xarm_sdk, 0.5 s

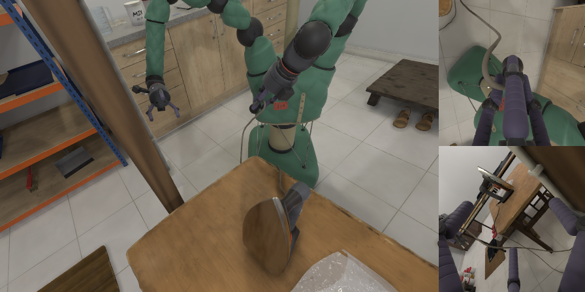R 431 -496 819, 89 46 -7, 42 -86 -29, 102. L 437 -154 837, -22 -51 -83, -8 -84 53, 27. Camera 1012 -160 1227, -69 -18 -70, -12 98 -14
right.set_servo_cartesian([430.5, -495.5, 819.2, -103.7, -72.9, -49.5])
right.set_gripper_position(849)
left.set_servo_cartesian([436.6, -153.9, 836.7, 147.4, 8.4, -10.7])
left.set_gripper_position(226)

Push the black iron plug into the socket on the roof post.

right.set_servo_cartesian([430.4, -495.6, 819.3, -103.8, -73.0, -49.5])
right.set_gripper_position(850)
left.set_servo_cartesian([345.3, -172.7, 856.9, 163.2, -24.3, -45.4])
left.set_gripper_position(10)
